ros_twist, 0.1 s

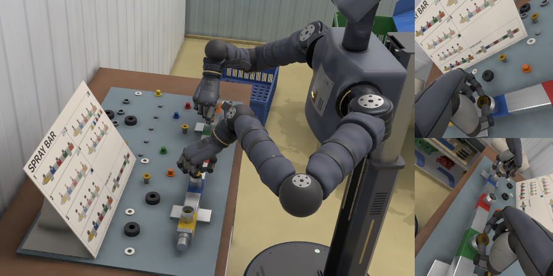R 414 -135 100, 1 0 -100, 34 94 0, 11, tips 18 28 107, 18 63 108, 6 45 63, -10 42 56, -22 42 51. L 490 137 99, 1 0 -100, -100 0 -1, 9, tips 18 -29 106, 18 -63 108, 6 -45 64, -10 -42 57, -21 -41 52. Camera 665 1330 1063, -14 -81 -57, -99 13 5

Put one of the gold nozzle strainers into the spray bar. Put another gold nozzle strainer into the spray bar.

right_twist: {linear: {x: 0.001, y: 0.001, z: 0.011}, angular: {x: 0.00, y: 0.00, z: 0.00}}
right_gripper: {position: 0.000}
right_thumb: {thumb_x: 0.000, thumb_y: -0.029, thumb_z: 0.012}
right_index: {index_x: -0.007, index_y: 0.033, index_z: 0.015}
right_middle: {middle_x: 0.000, middle_y: 0.000, middle_z: 0.000}
right_ring: {ring_x: 0.000, ring_y: 0.000, ring_z: 0.000}
right_little: {little_x: 0.000, little_y: 0.000, little_z: 0.000}
left_twist: {linear: {x: -0.002, y: 0.000, z: 0.007}, angular: {x: 0.00, y: 0.00, z: 0.00}}
left_gripper: {position: 0.005}
left_thumb: {thumb_x: 0.004, thumb_y: 0.011, thumb_z: 0.009}
left_index: {index_x: 0.002, index_y: -0.019, index_z: 0.008}
left_middle: {middle_x: 0.000, middle_y: 0.001, middle_z: -0.010}
left_ring: {ring_x: 0.000, ring_y: 0.000, ring_z: 0.000}
left_little: {little_x: 0.000, little_y: 0.000, little_z: 0.000}
